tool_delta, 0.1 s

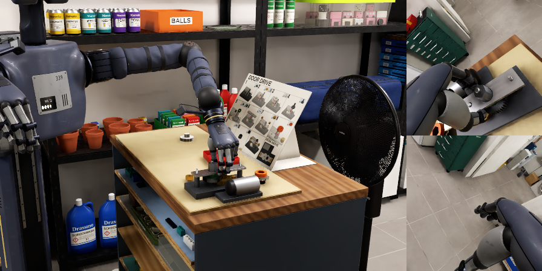R -373 284 910, 0 100 0, 82 0 -58, 96, tips 15 -12 123, 21 106 124, 4 106 125, -13 107 122, -28 104 102. L 49 511 1342, 0 100 0, -42 1 91, 31, tips 15 -24 124, 24 -70 125, 6 -70 125, -10 -40 61, -21 -40 55. Base. Camera 590, 0 29 96, 100 0 0

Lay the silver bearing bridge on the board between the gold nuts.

R500500500 L500500500500500500485t501483496i499509498m500508497r500500497l500500498 B500500500
